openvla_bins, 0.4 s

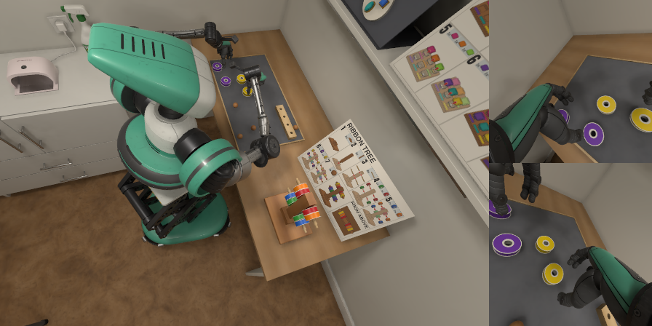R 37 -391 1201, -13 41 90, 41 -80 43, 61, tips 15 9 124, 23 85 125, 7 85 126, -10 40 66, -21 39 59. L -91 -525 1199, 4 55 83, -29 81 -52, 61, tips 15 -9 125, 24 -85 125, 6 -85 125, -10 -40 66, -22 -39 59. Base. Camera 1783, 13 -42 -90

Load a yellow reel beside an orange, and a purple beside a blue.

128 128 128 128 128 128 162 128 128 128 128 128 128 128 128 128 128 128 128 128 128 128 128 128 128 128 128 128 161 128 128 128 128 128 128 128 128 128 128 128 128 128 128 128 131 131 139
